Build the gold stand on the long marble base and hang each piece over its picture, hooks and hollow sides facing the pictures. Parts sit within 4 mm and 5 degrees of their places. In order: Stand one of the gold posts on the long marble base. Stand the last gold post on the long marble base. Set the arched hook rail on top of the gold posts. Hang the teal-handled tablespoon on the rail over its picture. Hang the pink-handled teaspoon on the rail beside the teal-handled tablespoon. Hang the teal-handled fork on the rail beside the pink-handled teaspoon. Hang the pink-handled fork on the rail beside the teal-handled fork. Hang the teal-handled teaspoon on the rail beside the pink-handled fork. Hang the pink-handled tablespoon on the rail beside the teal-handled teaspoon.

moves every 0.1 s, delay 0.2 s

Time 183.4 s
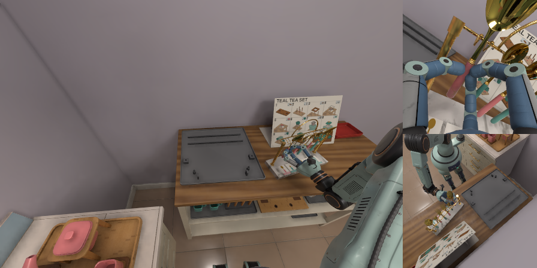C543 R608633364460496592592500540006t500484633i507505633m493505633e608553292 E497544

R500511501
R500511500
R500508500
R500505500
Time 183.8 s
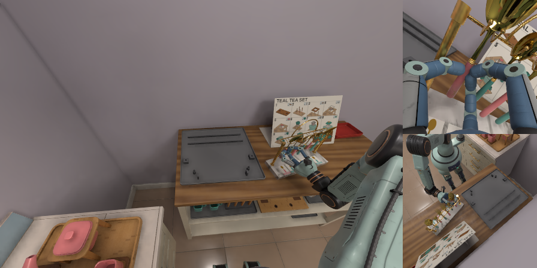C543 R608637365460496592592500540006t500484633i507505633m493505633e609557294 E497544

hold
hold
hold
hold
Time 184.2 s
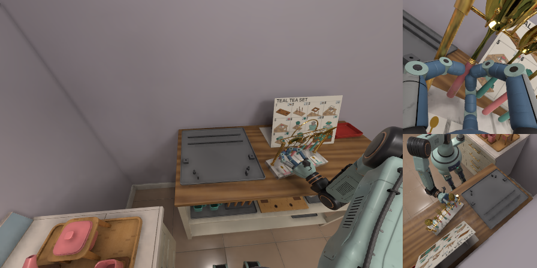C543 R608639365460496592592500540006t500484633i507505633m493505633e610559295 E497544

Rt500502499i498498498m502498498
Rt500500499i499500500m501500500
Rt500498500i502501500m498501500
Rt500495500i504502500m496502500
Ri504502500m496502500
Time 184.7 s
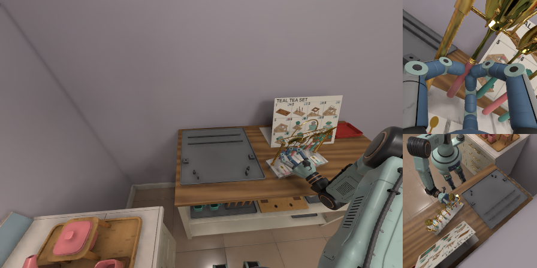C543 R608639365460496592592500540006t500483633i507505633m493506633e610559295 E497544

Rt500499500i507503500m493503500
Rt500503500
hold
Ri501501500m498500500
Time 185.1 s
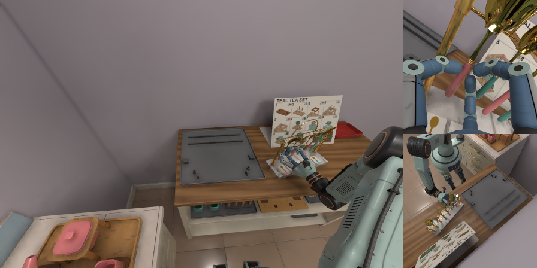C543 R608639365460496592592500540017t500480633i512507633m488508633e610559295 E497544

Rt500501500
hold
hold
R503500494
R506500487500501499500t500495500i505503500m495503500
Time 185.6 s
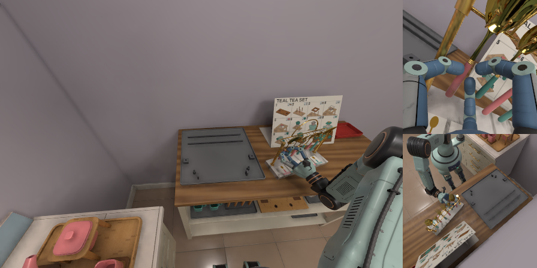C543 R608639365460496592592500540018t500483633i515509633m485508633e610559295 E497544

R509498481499502496500t500494500
R511495479498505493500
R511488485497509486500
R510483492496512480500
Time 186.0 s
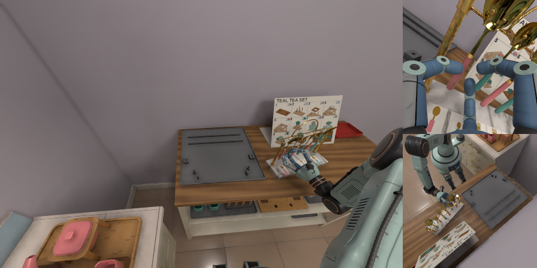C543 R610639360462498592592497538025t500479633i518511633m482510633e612557292 E497544

R509481496495512478500
R509481497494512477500
R509481497493511476500
R509481497493510475500
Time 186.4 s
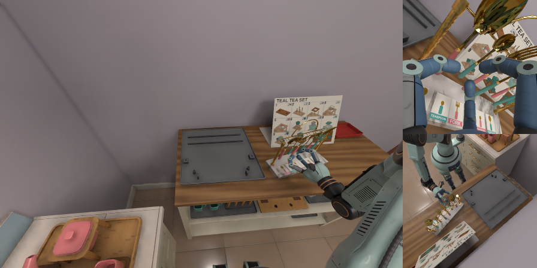C543 R616633356478511597594474524030t500477633i520512633m480511633e605543285 E497544

R509481498493509475500
R509482498492508476500
R509481499490507476500
R509481499490507476500
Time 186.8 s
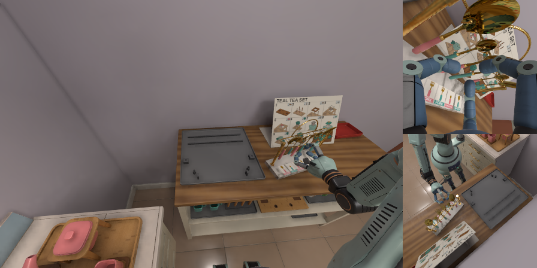C543 R620625354500525597581442514030t500477633i520512633m480511633e592529278 E497544

R509480500489507476500
R509481501487506477500
R509480502486505477500
R509479503485505478500
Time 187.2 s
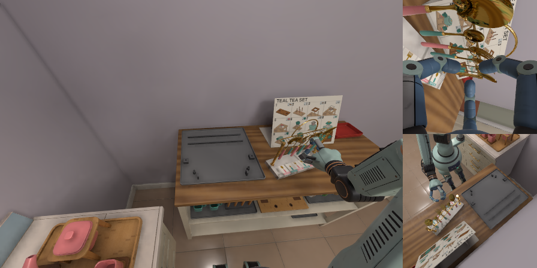C543 R625617354521535591556419517030t500477633i520512633m480511633e578519271 E497544

R509478505482504480500
R508478506480503482500
R507480508480501487500
R507483509480499491500
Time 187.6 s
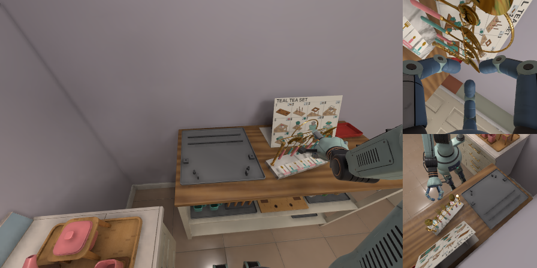C543 R630608355540544580529411535030t500477633i520512633m480511633e567514263 E497544

R505485510482496495500
R502489508487495499500
R502495503494498500500
hold
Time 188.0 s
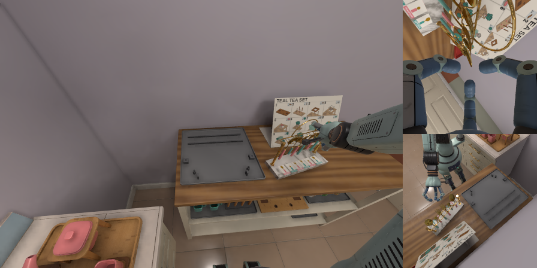C543 R632600358547559566515421560030t500477633i520512633m480511633e563512260 E497544

hold
hold
hold
R503498501497499500500
R502496504495497501500
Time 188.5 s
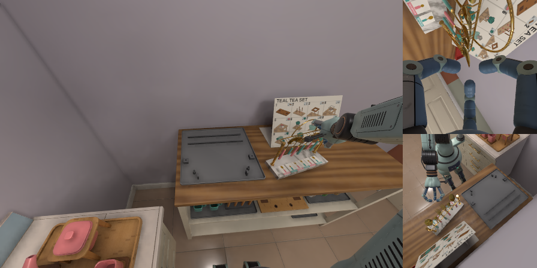C543 R633599359546562564514424564030t500477633i520512633m480511633e563512260 E497544

R500495506494495502500
R500495506494494502500
R501495506495495502500
R503495507493493503500
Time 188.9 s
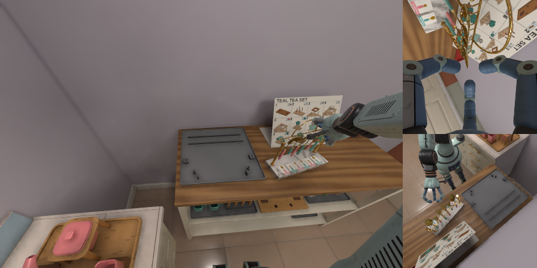C543 R633598361542568561512430570030t500477633i520512633m480511633e564513261 E497544

R502493513490486506500
R500492519491480510500
R499494520494476511500
R498497519499475511500
